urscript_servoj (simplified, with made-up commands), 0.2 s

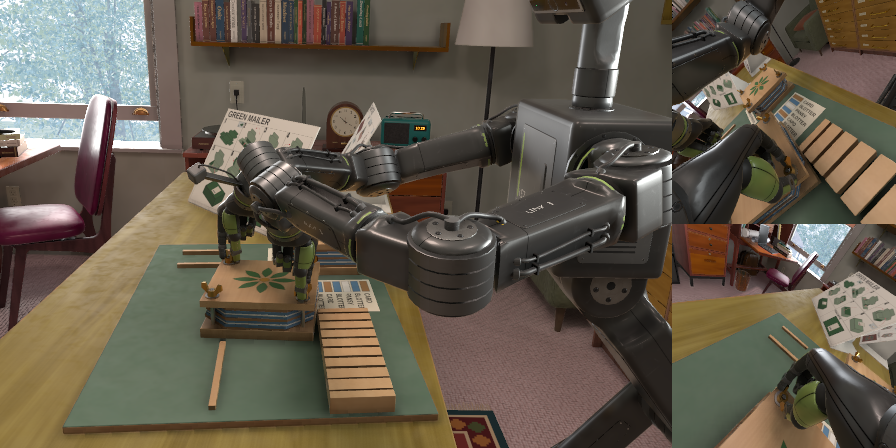R joints 73 1 -62 57 22 -110 110, 633 -86 97, 14 5 -99, 35 -94 0, 2, tips -1 34 122, 17 60 125, 6 44 73, -10 40 64, -22 39 58. L joints 79 34 -78 87 109 -70 -51, 482 67 96, 0 0 -100, 14 99 0, 4, tips 17 -33 125, 15 -61 126, 6 -43 72, -10 -41 64, -21 -40 58. Torso joints 399. Base. Camera 446 992 508, -2 -95 -31, -100 1 2
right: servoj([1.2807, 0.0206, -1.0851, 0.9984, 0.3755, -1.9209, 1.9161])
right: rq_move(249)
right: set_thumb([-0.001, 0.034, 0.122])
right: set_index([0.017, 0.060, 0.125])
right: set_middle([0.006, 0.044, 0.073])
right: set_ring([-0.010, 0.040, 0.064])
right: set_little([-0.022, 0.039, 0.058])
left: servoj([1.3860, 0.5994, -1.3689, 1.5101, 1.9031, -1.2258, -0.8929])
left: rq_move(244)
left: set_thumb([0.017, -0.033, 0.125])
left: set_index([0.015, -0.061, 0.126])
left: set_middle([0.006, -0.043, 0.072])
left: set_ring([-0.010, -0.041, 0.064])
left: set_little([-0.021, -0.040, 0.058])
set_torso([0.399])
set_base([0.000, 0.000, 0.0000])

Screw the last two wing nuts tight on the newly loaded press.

right: servoj([1.2853, 0.0122, -1.0839, 0.9861, 0.3744, -1.9271, 1.9245])
right: rq_move(251)
right: set_thumb([0.015, 0.034, 0.124])
right: set_index([0.016, 0.060, 0.125])
right: set_little([-0.021, 0.039, 0.058])
left: servoj([1.3852, 0.6014, -1.3688, 1.5136, 1.9024, -1.2243, -0.8926])
left: rq_move(255)
left: set_thumb([0.015, -0.036, 0.124])
left: set_index([0.016, -0.058, 0.125])
left: set_little([-0.021, -0.040, 0.059])
set_base([0.000, 0.000, 0.0005])
